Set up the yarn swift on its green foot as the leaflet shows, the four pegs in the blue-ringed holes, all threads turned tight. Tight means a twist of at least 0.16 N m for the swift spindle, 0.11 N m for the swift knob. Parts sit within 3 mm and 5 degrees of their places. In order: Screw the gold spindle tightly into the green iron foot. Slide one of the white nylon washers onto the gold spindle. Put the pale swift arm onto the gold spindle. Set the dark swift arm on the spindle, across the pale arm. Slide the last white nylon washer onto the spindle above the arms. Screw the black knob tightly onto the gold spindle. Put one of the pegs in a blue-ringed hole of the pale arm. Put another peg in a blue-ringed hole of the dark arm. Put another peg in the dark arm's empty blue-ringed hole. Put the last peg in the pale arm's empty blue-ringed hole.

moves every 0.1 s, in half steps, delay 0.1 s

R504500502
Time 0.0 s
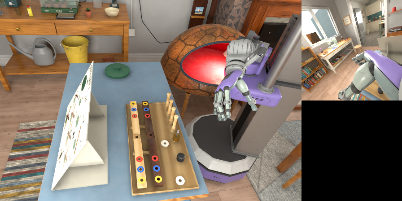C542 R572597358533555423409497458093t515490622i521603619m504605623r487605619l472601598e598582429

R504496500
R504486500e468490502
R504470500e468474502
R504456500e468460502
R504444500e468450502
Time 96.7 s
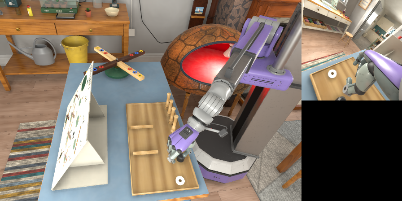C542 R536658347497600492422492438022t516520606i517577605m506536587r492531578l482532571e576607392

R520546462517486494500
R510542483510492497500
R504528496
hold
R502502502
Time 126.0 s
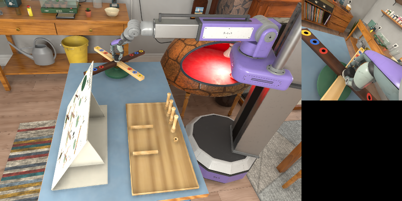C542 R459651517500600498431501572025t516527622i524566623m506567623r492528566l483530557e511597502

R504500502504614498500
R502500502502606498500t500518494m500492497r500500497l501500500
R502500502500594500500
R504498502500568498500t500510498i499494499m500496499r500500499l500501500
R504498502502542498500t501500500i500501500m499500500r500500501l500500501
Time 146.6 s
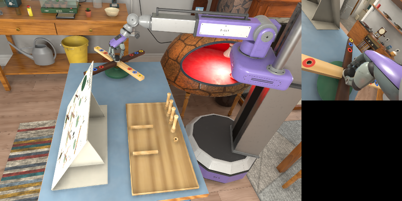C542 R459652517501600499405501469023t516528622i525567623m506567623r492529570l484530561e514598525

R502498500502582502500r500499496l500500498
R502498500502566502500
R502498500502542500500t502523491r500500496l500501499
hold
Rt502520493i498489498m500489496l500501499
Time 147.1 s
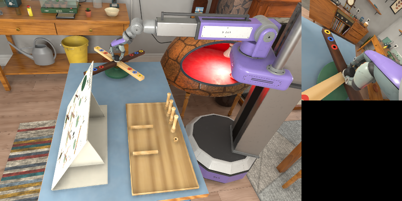C542 R459652517500600500403500524023t516528622i525566623m506566623r492528566l483530557e517598514

Rt502517495i498491498m500491497r500501497
hold
R502500502500508500500t502520493i498489497m499489496
R502500502500522500500t502521492
R502500502500534500500r499500499
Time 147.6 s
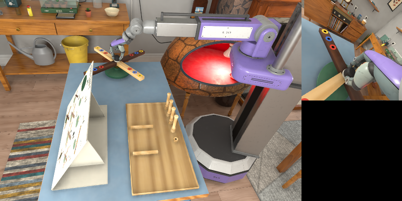C542 R459652517500600500405500531023t516528622i524566623m506566623r493529564l483531556e516598512

R502498502500538500500
R502498502500540500500m500489496
R502498500500538500500
R502498502502538500500
R504498502502538500500
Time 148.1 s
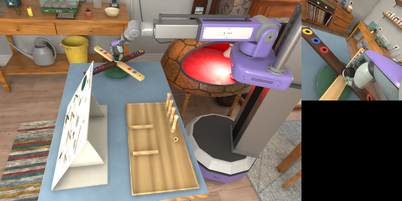C542 R459652517500600500420500560023t515527622i525566623m506566623r492529564l483531556e513598505

R504498502500540500500
R504498502500540500500t504525490i497488497m500487495
R502498502500540500500t505527489i497486497m500486494
R502498502500540500500t506530487i497485496m499484493
R504498502500540500500
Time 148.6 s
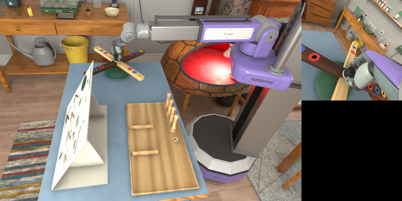C542 R458652517499600500444500583023t513528622i524565623m507566623r492529564l483531556e507598498

R504500502500540498500t508530487
R504498502500540498500
R504498502500538498500
R506498503500540500500
R506498503500540500500t512530487
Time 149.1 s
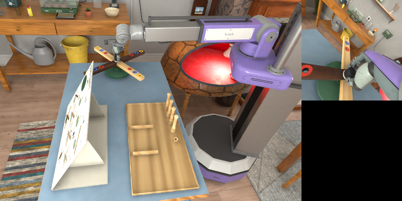C542 R458652517499600500474500597022t509528622i525564623m506566623r492529564l483531556e499598494

R502500502500496500500
Rt515530487i496486496
hold
R500500500
Rt514531486
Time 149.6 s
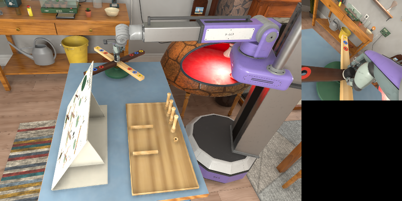C542 R459652517499600500473500596023t511528622i524565623m505565623r492529564l483531556e500598494

hold
R502500500500510500500
R502500500500522500500
R500500500500530500500t515531486i497484495
R500500500498530500500
R504500502500488500500t518531486
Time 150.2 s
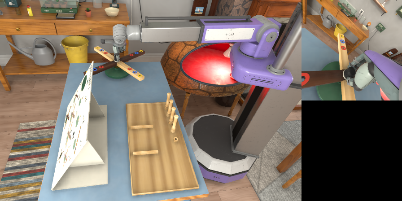C542 R458652517499600500488500599022t508528621i524565623m505565623r492529564l483531556e495598493

R504500502
Rt520531485m500485494
hold
hold
R502500502500500500500
hold
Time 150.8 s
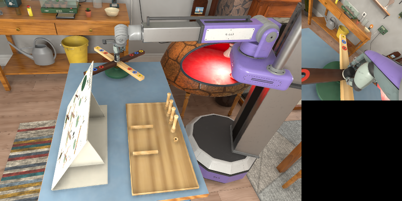C542 R459652517499600501477499597022t512528622i524565623m505564623r492529564l483531556e499598493

hold
Ri497483495m500487495
Rt511520493i498490497m500492497
R500500500500504500500t502503500i500498500m500499500r500500499
Rt500499500i500501500m500501500r500500501
Rr499500500
Rt501500500i500501500m500501500r500500499
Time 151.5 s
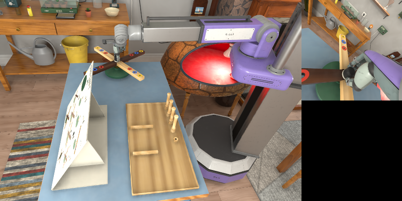C542 R459652518500600501478499598026t511525622i525566623m505565623r492529564l483531556e498598493

Rt502500500i500501500m500501500r500500499
R502494500t502497500i500505500m500504500
R502478500t503493499i499508500m500510499r500501504l500500502
R502464500t504492499i499509500m501511499r499501506l500500508
R502454500t502496500i499505500m501507500l500500506
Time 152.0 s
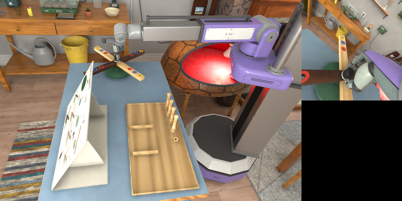C542 R459648517500600501479499598040t514519621i524574623m505574622r492529567l483531559e498595493

R502458500m501502500r499502509l500501509
Rt500501501r500502507l500501505
R502492502m500499500r500500505l500501505
Rr500500502
Rr500500501l500501504
Rl500501502
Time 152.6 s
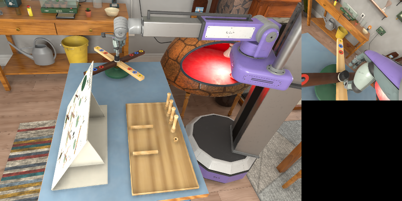C542 R459643518500600501479499598043t515519622i524576623m506576623r491531578l482532569e498590493

Rt500498500i500503500m500498500l500501502
Rt500491501i498511500m499489497
Rt500481501i495520498m499472483
Rt501476500i495523496m500467472l500500501
Rt500480499i494517496m500475472
Rm501487480
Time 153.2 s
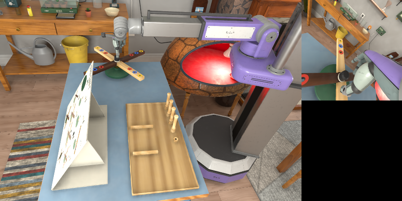C542 R459643517500600501479499598061t515495623i518600620m505542598r491531578l482532570e498590493

Rt500495499m501494490
Rm501497495
R504500500t501500499i500499500
R509496493500496504500t500504500i500496501
R516492482499490508500t500508500i500493502
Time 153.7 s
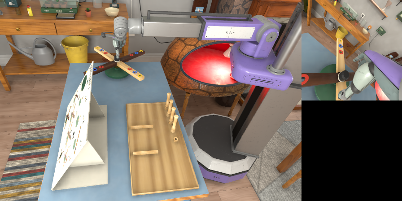C542 R459643517499600501478499598063t515492622i516602619m506536587r491531578l482532570e499590493

R526486469501482512500t500510500i500491502
R533482457502474516500t500511500
R540480446504468521500t500511500i500495501
R543480440503466525500t499511500i499498501
R545482441503466525500t499510500i499495501
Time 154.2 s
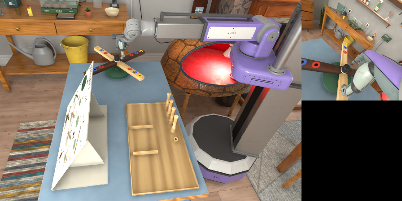C542 R466638506484599501457492590042t515507622i516592621m507536587r491531578l482532570e519590486

R545482439506464523500t500507500i500493501
R545482437508464521500t500506500i500492501
R545484435508464521500i500492501
R548486433510464519500t500503500i500491501
R548484433510462517500t500503500i500490500
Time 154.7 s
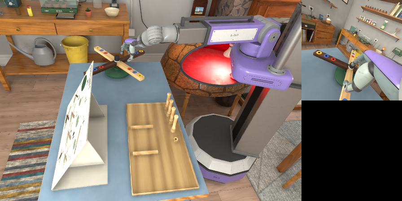C542 R476634489466594500435476572027t515517622i515581623m507536587r491531578l482532570e542592478

R550484429513462513500t501504500i500489500
R550486429513462509500t501506500
R552488427515462506500t500506500
R552488427518462504500t500500499i500495499m500500499
R554488428518460502500t500498500i500499500
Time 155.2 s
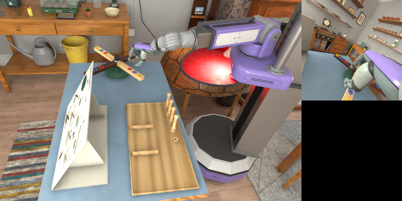C542 R487630471459591500418463543015t515523622i515570623m507536587r491531578l482532570e560593471

R554488430518460500500t500501500
R554488430518462498500t500505499i500498500
R556490428518462498500t501518496i502484497m500499497r500499497l501499498
R558490428518462498500t500501500i500501500m500500501r500501500l500500501
R558492430519462496500t499498501r500501500
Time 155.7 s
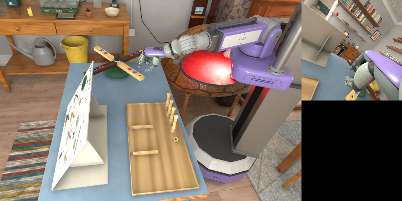C542 R501627453460591503409460507001t516532620i516560622m507536585r491531577l482532569e573592465

R558492430519462496500t499493502r500500501
R560494428519462496500
R562496430519462496500
R564498431521462494500
R564498431521462492500
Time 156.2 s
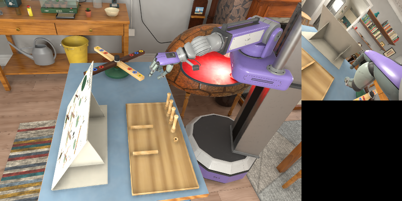C542 R514626435461592506411464471013t515525622i515570623m507536587r492531578l482532570e583589458

R566500435521464490500
R565502437521464490500
R563504437521466488500
R561506436521466488500
R560510434522466486500
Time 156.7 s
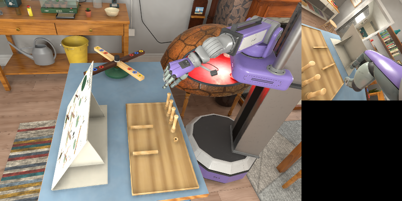C542 R529626419466593513422479440013t515525622i515570623m507536587r492531578l482532570e589585448

R562516432521464488500
R560524432521462488500
R553536436519462492500
R545548443515464494500
R528556461510466497500
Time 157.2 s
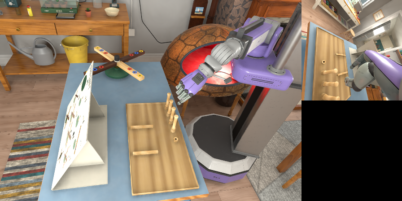C542 R542633403467593519444497417013t515525622i515570623m507536587r492531578l482532570e592587437

R512558481506470499500
R498550498502480498500
R494540503500490498500
R496524504
hold
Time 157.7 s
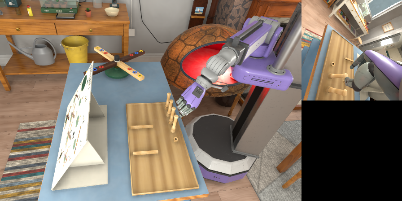C542 R542644400465592516458500409013t515525622i515570623m507536587r492531578l482532570e590595437

hold
hold
R496518504
R489536507
R485548510
R485546510t500502500i499499500
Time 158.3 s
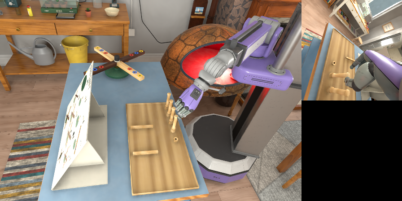C542 R540649401465592516457500409013t515525622i515570623m507536587r492531578l482532570e588600438

R489538507t500506500i500496500
R492526503i500495500
R498514502t500505500i501494499
Rt500504500i501495499
Rt500504500
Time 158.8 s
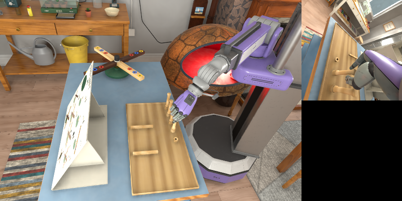C542 R537656403465592516458500409004t515531622i516564622m507536587r492531578l482532570e585604438

Rt500504500i500501500
Rt500504500i499503501
Rt500504500i499503501
Rt500504500
Rt500504500i500498500
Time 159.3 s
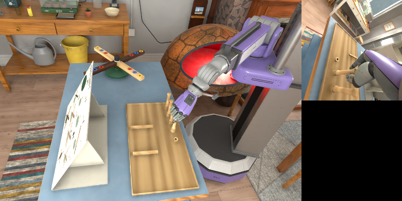C542 R537656403465592516457500409000t515537622i515565623m507536587r492531578l482532570e585604438

Rt500504500i501495499
Rt500500499i500499500
Rt501505498i501496500m500499499r500500499l501500500
Rt501510496i501492499m500498496r500499496l501499497
Rt502512495i502488497l502499496
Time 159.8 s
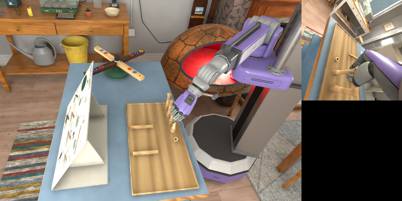C542 R538656403465592516457500409000t515538622i516564623m507536587r492531578l482532570e585604438

R502496500t501512495m500498496r500499496
R502486500t501513495i501489497m500498496r500499496l502500496
R504472500m500498496r500499496l501499496
R504458500m500498496r500499496l501499496
R504440500m500498496r500499496l501499496
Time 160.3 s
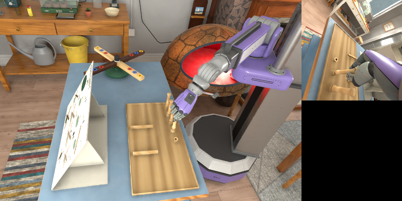C542 R537652403465592516457500409000t515539622i516563622m506534583r492529573l483531564e586600438

R502416500m500499496r500499496l501500497
R499400506m500499496r500499496l501500497
R492394513m500499496r500499496
R476412536500504500500m500499496r500500496l500501498
R453440563500506500500m501499496
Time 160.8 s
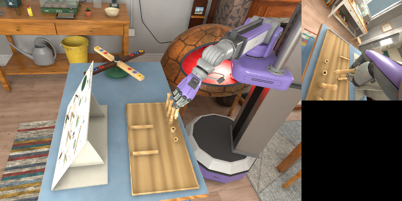C542 R536630404465592516457500410000t515539622i516563622m506533578r492528568l484530559e584582441

R436468585502508500500m501499496r500500497l500501499
R429482595502508502500m500499496r500500497
R431488595500508502500m500499496
R431490595500508502500
R429492595502508500500m500500497
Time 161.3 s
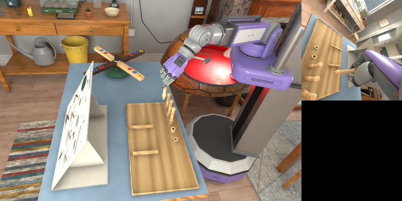C542 R520623426466592518452499412000t515539622i516563622m507532573r492528565l483531557e572577458

R429494597502508500500
R429496595502508500500
R429496597500508502500
R427496597500508502500
R429498595500508502500
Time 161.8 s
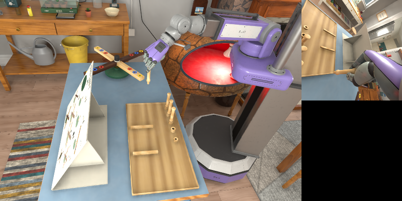C542 R502621450468592520446500416000t515539622i516563622m507532570r492528565l483531557e557576476

R429498595502508500500
R429500595502508500500
R429500595502508500500
R429502595500508502500
R429502597502508502500
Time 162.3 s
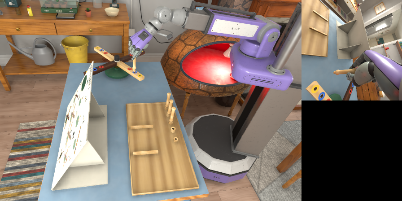C542 R484621474469592523441500419000t515539622i516563622m507532570r492528565l483531557e541575493

R429502595502508502500
R429502595502508500500
R429504595500508500500
R429504597500508502500
R429506595500508502500
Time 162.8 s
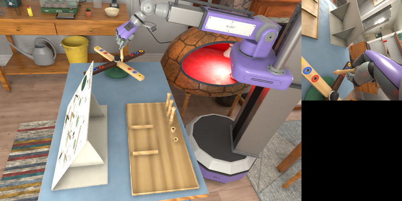C542 R466622498471593525436500423000t515539622i516563622m507532570r492528565l483531557e524575511

R429508595502510502500
R429508593502508502500
R431510595500508500500
R429512597500508500500
R431514595500508502500
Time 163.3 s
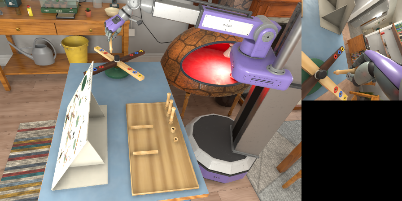C542 R448625522473593526431500428000t515539622i516563622m507532570r492528565l483531557e506577530

R434516589502508502500
R439520582502508502500
R450524569
R467528547500504502500
R483530526
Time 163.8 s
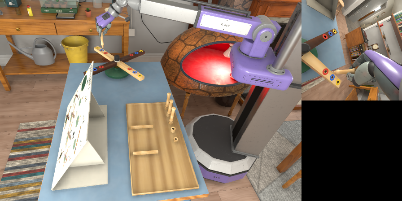C542 R432630543474592528427500432000t515539622i516563622m507532570r492528565l483531557e493581545

R495524509
hold
hold
R502500500
R502500500
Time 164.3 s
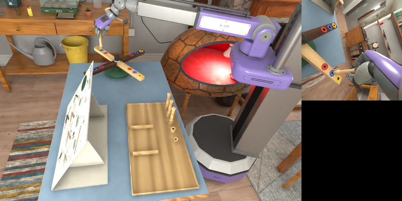C542 R431634545474592528426500433000t515539622i516563622m507532570r492528565l483531557e492584546

hold
R506502501
R508506503500500502500
R510510503
R508510503500500502500t503512496
R504508502
